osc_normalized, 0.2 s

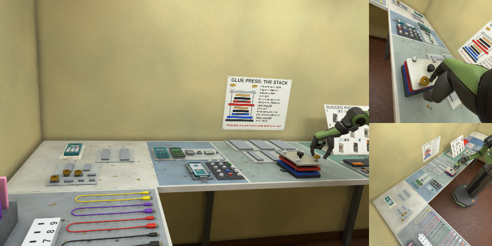R 320 -253 95, 3 -1 -100, 98 -21 3, 19, tips 15 24 124, 15 71 126, 6 43 73, -10 40 66. Base. Camera 566 1071 478, 28 -93 -23, -95 -31 7

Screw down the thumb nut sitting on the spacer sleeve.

[0.154, 0.071, 0.001, 0.010, 0.003, 0.000, 0.64, 0.000, 0.000, 0.000, 0.000, 0.000, 0.000, 0.000, 0.000, 0.000, 0.000, 0.000, 0.000, 0.000, 0.000, 0.000]
